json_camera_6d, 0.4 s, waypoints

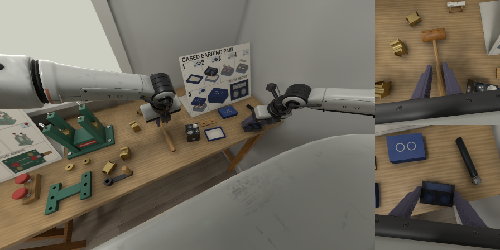R 328 -4 630, -2 32 95, 100 -5 4, 82. L -114 -14 561, -18 30 94, 89 -36 29, 27. Base. Head -24 52. Camera 518, 0 -62 -78
{"right": {"position": [0.328, -0.004, 0.630], "rotation": [-0.060, -0.947, 0.317, 0.998, -0.049, 0.042], "gripper": 0.082}, "left": {"position": [-0.114, -0.014, 0.561], "rotation": [-0.428, -0.881, 0.202, 0.886, -0.364, 0.288], "gripper": 0.027}, "base": [0.000, 0.000, 0.000], "head": [-0.421, 0.900]}

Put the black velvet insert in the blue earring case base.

{"right": {"position": [0.328, -0.009, 0.624], "rotation": [-0.060, -0.947, 0.316, 0.998, -0.049, 0.042], "gripper": 0.078}, "left": {"position": [-0.114, -0.014, 0.561], "rotation": [-0.428, -0.881, 0.202, 0.886, -0.364, 0.288], "gripper": 0.027}, "base": [0.000, 0.000, 0.000], "head": [-0.419, 0.900]}
